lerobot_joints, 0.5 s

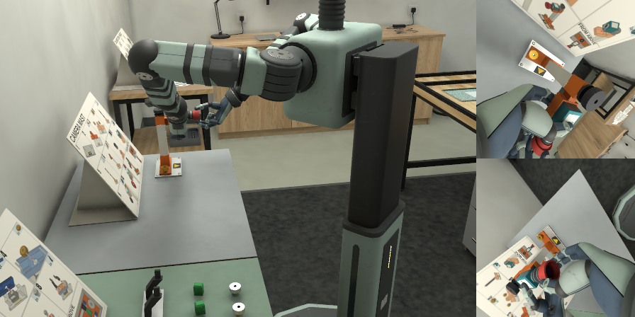R joints 95 34 57 115 7 30 102, 523 6 188, 69 72 2, 1 2 -100, 28, tips 13 18 104, 18 60 105, 3 58 105, -9 36 47. L joints 104 36 42 105 -4 13 98, 571 59 184, 65 -76 1, -3 -2 100, 33, tips 14 -14 104, 20 -60 106, 5 -60 105, -8 -37 47. Torso joints 821. Base. Camera -513 1085 710, 57 -71 -42, -79 -62 -3
{"right_j1.pos": 94.7, "right_j2.pos": 33.6, "right_j3.pos": 57.0, "right_j4.pos": 114.6, "right_j5.pos": 7.3, "right_j6.pos": 29.9, "right_j7.pos": 102.4, "right_grip.pos": 35, "right_thumb_x.pos": 12.7, "right_thumb_y.pos": 18.1, "right_thumb_z.pos": 104.3, "right_index_x.pos": 18.1, "right_index_y.pos": 60.3, "right_index_z.pos": 104.8, "right_middle_x.pos": 3.4, "right_middle_y.pos": 58.0, "right_middle_z.pos": 104.7, "right_ring_x.pos": -8.5, "right_ring_y.pos": 35.8, "right_ring_z.pos": 46.9, "left_j1.pos": 103.6, "left_j2.pos": 36.2, "left_j3.pos": 41.6, "left_j4.pos": 105.5, "left_j5.pos": -3.8, "left_j6.pos": 13.3, "left_j7.pos": 98.2, "left_grip.pos": 41, "left_thumb_x.pos": 13.9, "left_thumb_y.pos": -14.5, "left_thumb_z.pos": 104.2, "left_index_x.pos": 20.4, "left_index_y.pos": -59.9, "left_index_z.pos": 105.5, "left_middle_x.pos": 4.9, "left_middle_y.pos": -59.7, "left_middle_z.pos": 105.2, "left_ring_x.pos": -8.3, "left_ring_y.pos": -36.6, "left_ring_z.pos": 47.1, "t1.pos": 820.6, "forward.pos": 0.0, "left.pos": 0.0, "turn_left.pos": 0.0}

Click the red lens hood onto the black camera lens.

{"right_j1.pos": 94.6, "right_j2.pos": 33.7, "right_j3.pos": 57.0, "right_j4.pos": 114.5, "right_j5.pos": 6.8, "right_j6.pos": 30.1, "right_j7.pos": 102.0, "right_grip.pos": 17, "right_thumb_x.pos": 17.7, "right_thumb_y.pos": 59.1, "right_thumb_z.pos": 85.3, "right_index_x.pos": 17.6, "right_index_y.pos": 38.4, "right_index_z.pos": 98.7, "right_middle_x.pos": 4.3, "right_middle_y.pos": 39.1, "right_middle_z.pos": 96.8, "right_ring_x.pos": -8.5, "right_ring_y.pos": 35.9, "right_ring_z.pos": 46.8, "left_j1.pos": 103.6, "left_j2.pos": 36.1, "left_j3.pos": 41.7, "left_j4.pos": 105.7, "left_j5.pos": -3.8, "left_j6.pos": 13.2, "left_j7.pos": 98.2, "left_grip.pos": 22, "left_thumb_x.pos": 12.8, "left_thumb_y.pos": -48.5, "left_thumb_z.pos": 92.2, "left_index_x.pos": 17.3, "left_index_y.pos": -38.8, "left_index_z.pos": 98.5, "left_middle_x.pos": 4.2, "left_middle_y.pos": -41.3, "left_middle_z.pos": 97.4, "left_ring_x.pos": -8.3, "left_ring_y.pos": -36.7, "left_ring_z.pos": 47.1, "t1.pos": 820.6, "forward.pos": 0.1, "left.pos": 0.0, "turn_left.pos": 0.0}
